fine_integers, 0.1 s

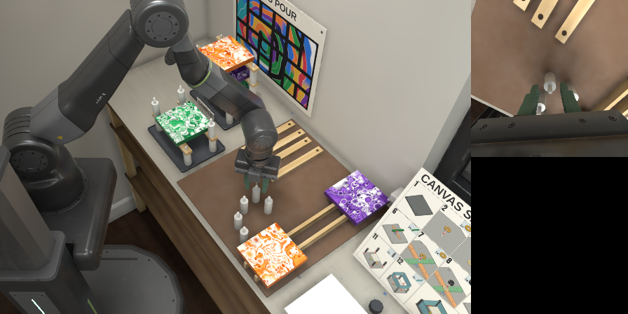R 114 -518 874, 0 0 -100, -24 -97 0, 36. Base. Camera -627 -461 1919, 63 0 -78, 0 -100 0
11387,-51808,87362,31165,-3862,41,3553,0,0,0

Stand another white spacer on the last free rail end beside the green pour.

11366,-51772,86317,31165,-3873,42,3553,-25,6,1
